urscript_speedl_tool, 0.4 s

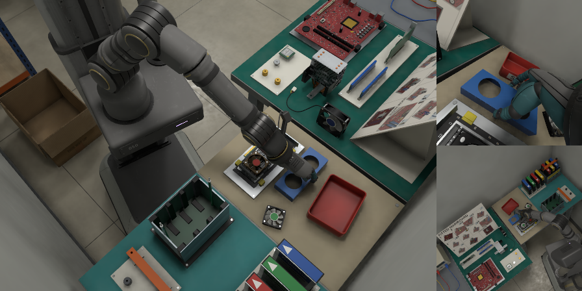R 190 901 428, 21 95 22, 71 0 -70, 37, tips 12 4 104, 13 71 105, 6 38 52. Base. Camera 924, -3 87 49, 100 3 0

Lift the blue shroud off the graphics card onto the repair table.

speedl(in_tool([0.001, 0.002, -0.001, 0.00, 0.00, 0.00]), a=5)
rq_move(115)
set_thumb([-0.004, -0.073, 0.005])
set_index([-0.005, 0.072, 0.008])
set_middle([0.000, 0.000, 0.000])
set_base([0.000, 0.000, 0.000])
